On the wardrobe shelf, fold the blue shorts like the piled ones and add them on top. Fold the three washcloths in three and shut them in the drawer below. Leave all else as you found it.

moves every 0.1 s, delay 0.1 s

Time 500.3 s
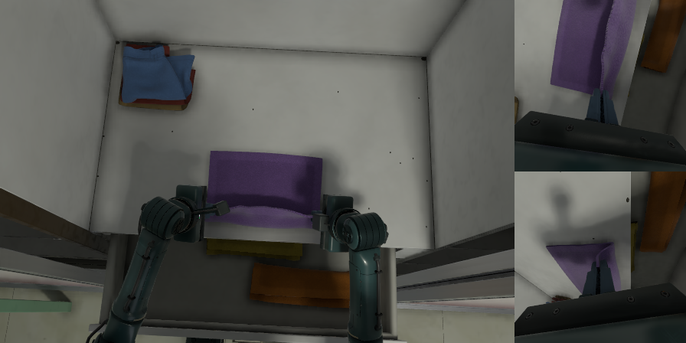C574 R540774300470591529495529404003e562758217 L483772303532591525495528404003e441756227

R501504510490500500500 L500506511490499501500
R500505508492500500500 L500506510491499501500
R500505507493500500500 L500506509492500500500
R501506507493500501500 L500507508493500500500
R501506506493500501500 L500507507493500501500
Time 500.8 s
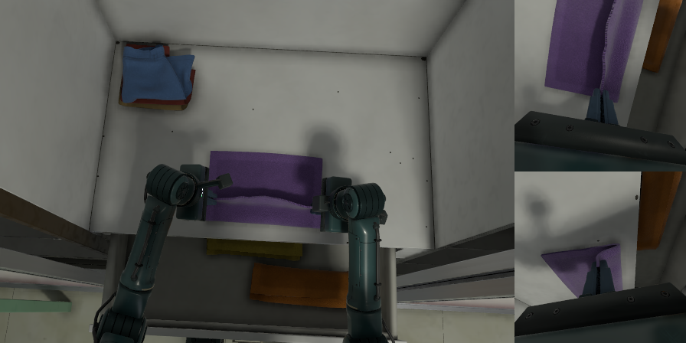C574 R540776305470594513495512401003e561754228 L484775309531595508495510401003e444752238

R500506505493500501500 L500508506492500501500
R500507504493500500500 L500508506492500501500
R500507503493500500500 L499508504493500500500
R500504502 L500505502496500500500
hold
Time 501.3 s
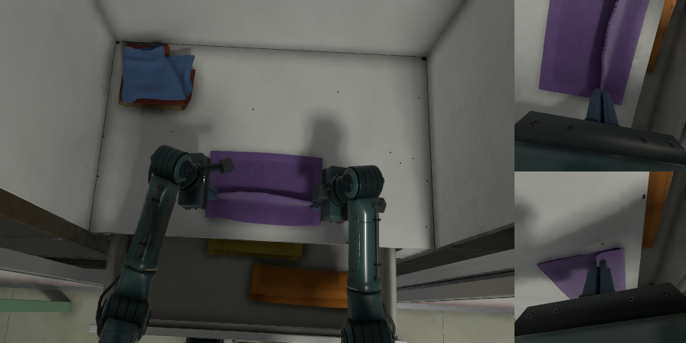C574 R540780308469595501495499400003e561751235 L484780312531595495495496400003e447748245

R500500500500500500500 L500500500
hold
R500500501500500500510 L500501500500500500510
R500500503500500500507 L500500503500500500507
R500500505500500500514 L500500505499500500514
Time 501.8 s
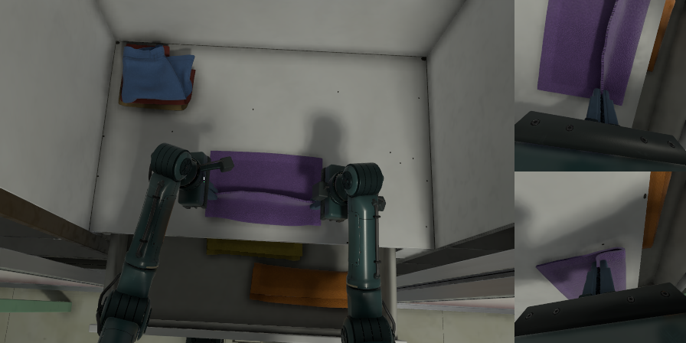C574 R540780308469595500495498400006e561751236 L484780312531595494495495400006e447748245

R500500506 L500500506
R501500506500500500518 L500500506500500500518
R501500506 L500500507
R501500507500500500511 L501500507500500500511
R500500507 L501500507
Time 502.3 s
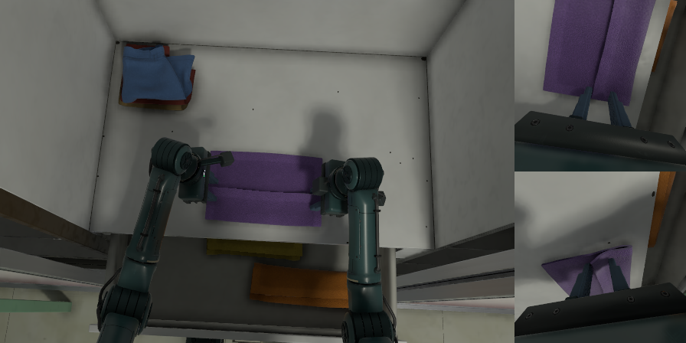C574 R541780311469595500495498400030e561749238 L484780315531595494495495400030e447746248

R500500506 L500499506
hold
L500500501
R500500500
hold
R500499502500500500503 L500499501501500500503
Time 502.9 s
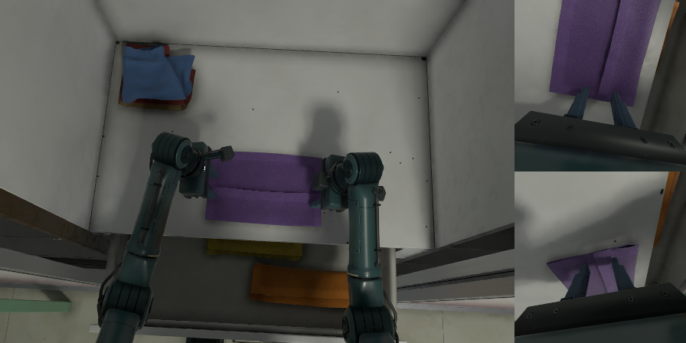C574 R541780314469595500495498400040e561748240 L484780318531595493495495400040e448744250

R500496510500500498500 L502496508501500502500
R499494519501500496505 L504493516502500504506
R499494523501500495500 L505493520503500505500
R500496522501500495500 L503496519503500505500
R500498520501500496500 L502498518502500504500
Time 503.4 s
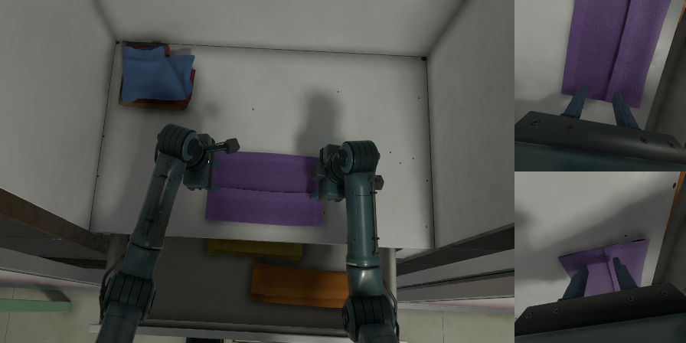C574 R540778320473596501495499400046e561744246 L485778323527596496495497400046e450741254

R501501519501500497500 L501500518502500503500
R501503518501500497500 L501503518502500503500
R501504517501500496503 L501505517502500503500
R501507516501500496500 L500507516502500503500
R501508514501500497500 L500508515502500503500
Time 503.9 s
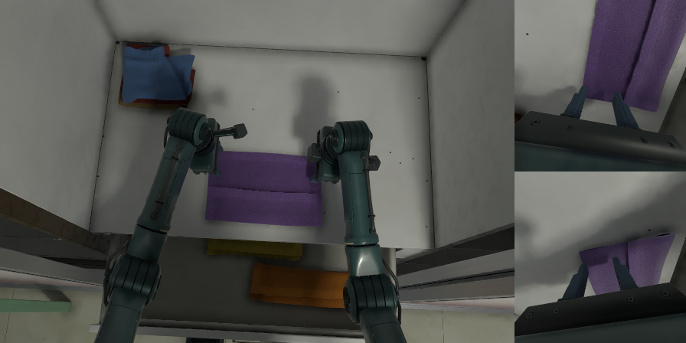C574 R541779330480598502494501400047e560736255 L486779332521598499495500400046e453734261

R501506509 L500505510
R500502503 L500501504501500501500
hold
hold
hold
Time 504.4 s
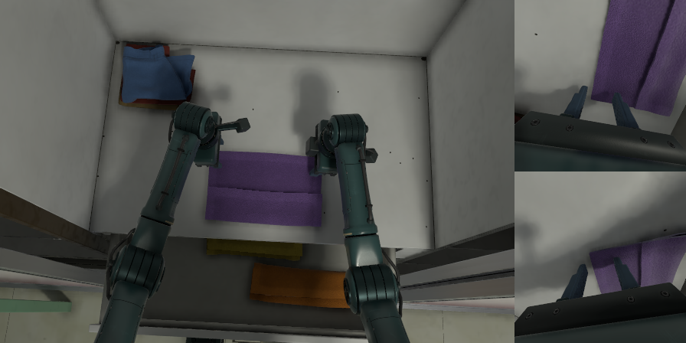C574 R541781334482598503494502400049e560733258 L486781337518598501495502400046e455731264

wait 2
R500503500 L500503500
R500505500 L500506500
R500507500 L500508500
R500507500 L500507500
R500507500 L500507500
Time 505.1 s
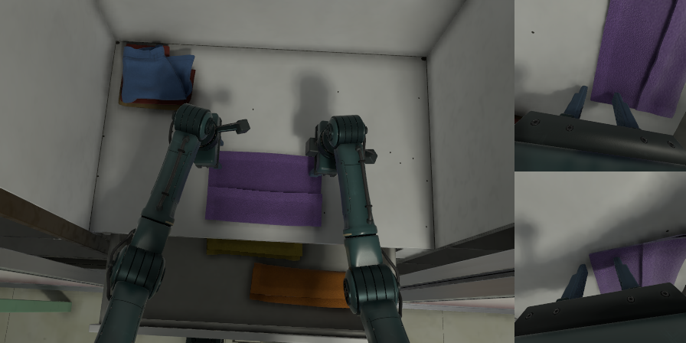C574 R541783334482598503494502400049e560733258 L486783337517598501495502400046e455731264

R500506500500500500493 L500507499500500500496
R500505498 L500505498
R500504497500500500489 L500502498500500500494
R500504496 L500501497
R500504497500500500494 L500501497500500500493
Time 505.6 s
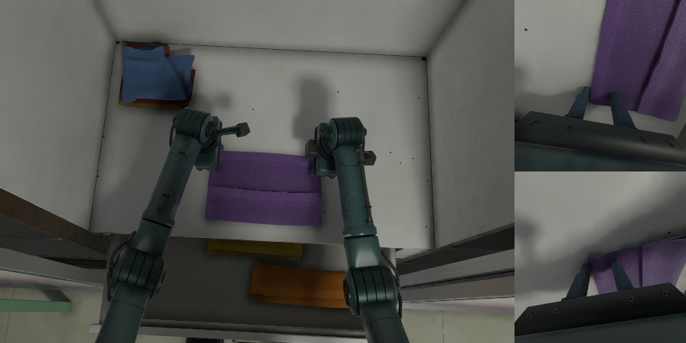C574 R541784333482598502494501400036e560733257 L486785336518598501495502400036e455732263

R500504496 L500501496
R500504496500500500494 L500501497500500500494
R500504495 L500501497
R500504496500500500494 L500501497500500500494
R500504495 L500501497
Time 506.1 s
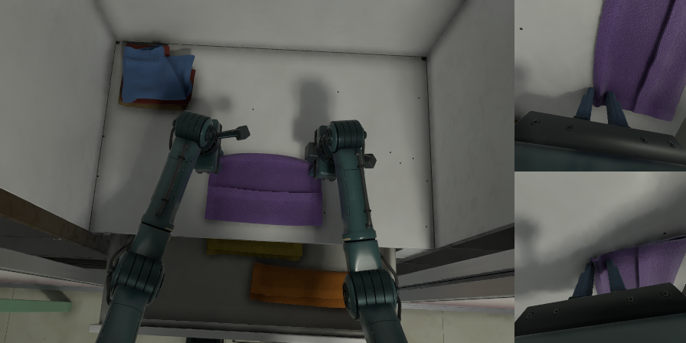C574 R541784332482598503494502400024e560735256 L486785334518598501495502400023e454734262

R500504496500500500494 L500501497500500500494
R500504495 L500501497
R500504496500500500495 L499501497500500500497
R500504495 L499501496
R500504496 L500501496499500500497
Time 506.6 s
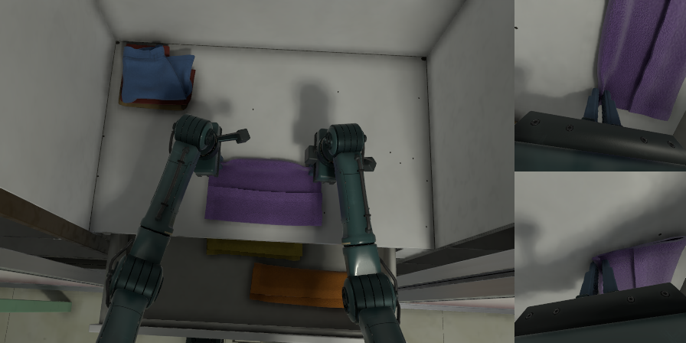C574 R541784330482598503495502400008e560737254 L486785332518598502495502400008e453735260

hold
R501504497 L500501500500500500503
hold
L500501500500500500495
hold
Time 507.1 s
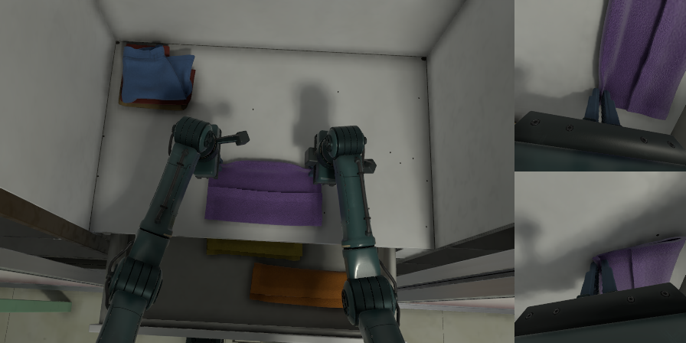C574 R541784329482598503495502400007e560738253 L486785331518598501495502400006e453736259

hold
hold
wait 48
R500502498501500500500 L500498500502500499500
R500499497502500500500 L499495499503500499500
R501496497503500501500 L499492498503500499500
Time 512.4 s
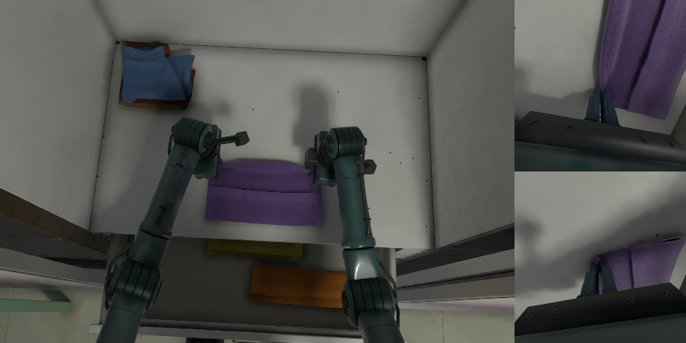C574 R541784329482598504495503400007e560738252 L486784331518598503495504400004e453737259

R501493497504500501500 L500491498504500498500
R500491496506500501500 L500491497506500498500
R499490495507500500500e505512485 L500491494507500498500
R500490493508500500500 L500490492508500499500
R500490492508500501500 L500490491508500498500
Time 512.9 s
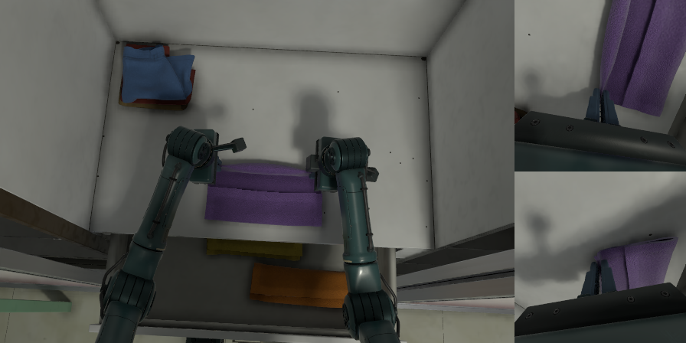C574 R540780327481597514495513401006e561743247 L485780329521597512495513401004e449741254

R499491490509500502500 L500491490508501498500
R499492489510499502500 L500492489509501497500
R500494488510499501500 L500494488510501497500e494515476
R500496488509500501500 L500496487510500497500
R499498487509500501500 L500498487509500498500
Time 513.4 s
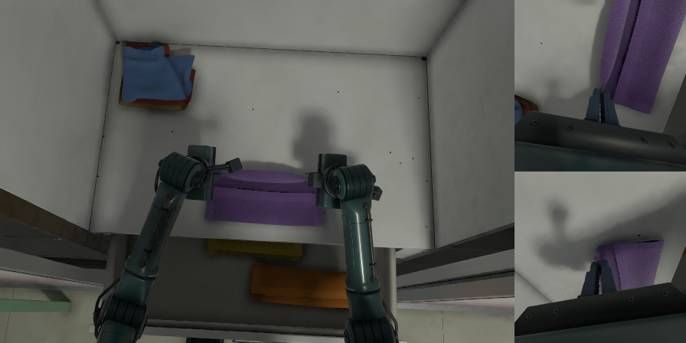C574 R540775321478593530495530405006e562751235 L485775323525593528495530405004e445749244

R499500487509499501500 L500500487509501498500
R499501487509499501495 L500501486509501498500
R499502487509499501500 L499501487509501498500
R499503487508500500500 L500502488508501498500
R500504488507500500500 L500504488507501499500
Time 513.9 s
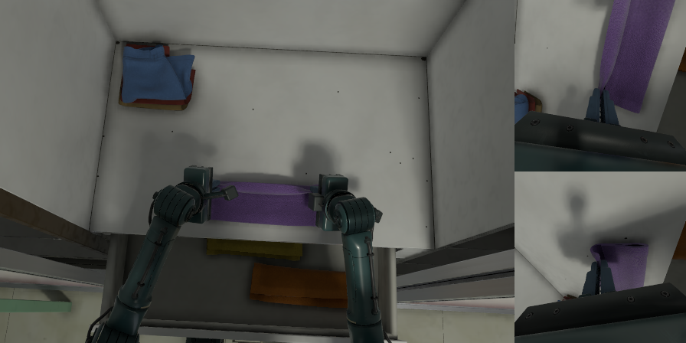C574 R540775314476586545495545411004e563757221 L485775316528586542496545411004e441755230

R500505489506499501500 L500506489507500499500
R500506490506499501500 L500505490507500499500
R500505491505500500500 L500504490505500499500
R499504491505500500500 L499504491504500499500
R499503492504500500500 L499504492504500499500
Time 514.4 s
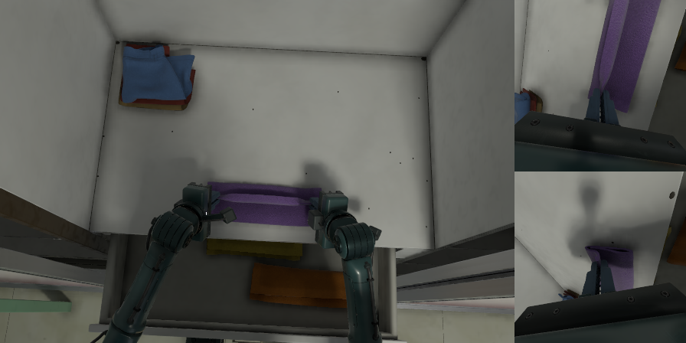C574 R540778308475581553495554416004e564759209 L485777311530581551496554416004e437757219

R499503493504500500500 L500503493504501500500
L500502496
R500501499 L500501499501500500500
hold
hold
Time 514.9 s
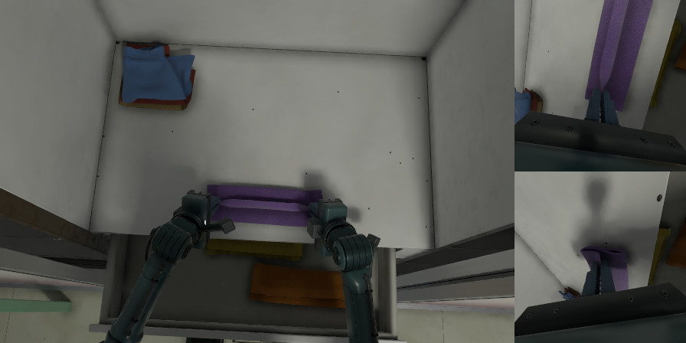C574 R539779306475579557495557418004e565760204 L484779308530578554496558418004e435758214

hold
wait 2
R500499498497500500510 L500499498497500500510
R500498496494500500516 L499498497494500500516
R499497495493500500500 L499497496493500500500
R499498494493500501510 L499498494493500501506e505500507
